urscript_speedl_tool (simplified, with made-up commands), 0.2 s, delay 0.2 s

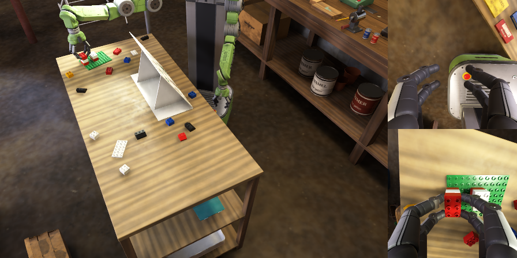R -676 999 1544, 0 100 0, 74 0 67, 25, tips 19 -19 146, 18 22 145, -18 21 145, -18 -20 145. L 168 1423 1565, 0 100 0, -96 0 29, 49, tips 18 33 146, 18 -33 146, -18 -33 146, -18 33 146. Base. Camera 1865, -1 73 68, 100 2 0

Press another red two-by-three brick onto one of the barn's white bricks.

right: speedl(in_tool([-0.001, 0.007, 0.008, 0.00, 0.00, 0.00]), a=5)
right: rq_move(235)
right: set_thumb([0.000, 0.000, 0.000])
right: set_index([0.000, 0.000, 0.000])
right: set_middle([0.000, 0.000, 0.000])
right: set_ring([0.000, 0.000, 0.000])
left: speedl(in_tool([0.000, 0.000, 0.000, 0.00, 0.00, 0.00]), a=5)
left: rq_move(154)
left: set_thumb([0.000, 0.000, 0.000])
left: set_index([0.000, 0.000, 0.000])
left: set_middle([0.000, 0.000, 0.000])
left: set_ring([0.000, 0.000, 0.000])
set_base([0.000, 0.000, 0.00])
